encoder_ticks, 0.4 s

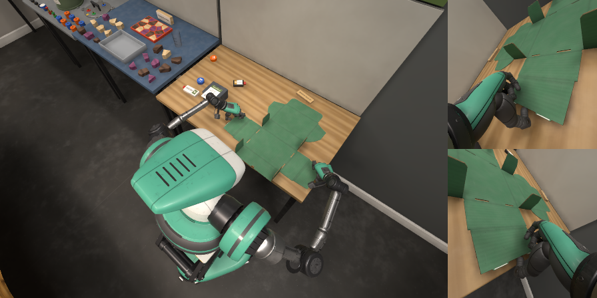R joints 29 48 -14 96 74 -63 -34, 556 -278 11, 10 8 -99, 70 70 13, 28, tips 13 17 107, 16 75 108, 6 44 75, -10 41 66, -22 39 60. L joints 36 49 -23 93 75 -62 -32, 568 258 11, 8 -7 -99, -69 72 -11, 27, tips 14 -17 107, 16 -75 107, 6 -44 74, -10 -40 66, -21 -39 59. Torso joints 206. Base. Camera -65 -254 1124, 34 34 -88, 65 -76 -4
2379,2596,1885,3135,2891,1327,1659,28,13,17,107,16,75,108,6,44,75,-10,41,66,-22,39,60,2462,2603,1783,3106,2901,1340,1684,27,14,-17,107,16,-75,107,6,-44,74,-10,-40,66,-21,-39,59,206,0,0,2048

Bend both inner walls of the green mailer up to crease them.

2397,2596,1880,3162,2882,1310,1701,23,23,22,104,16,75,108,6,44,74,-10,41,65,-21,39,59,2483,2599,1778,3129,2890,1322,1724,22,22,-22,104,16,-75,107,6,-44,74,-10,-40,65,-21,-39,59,206,0,0,2048
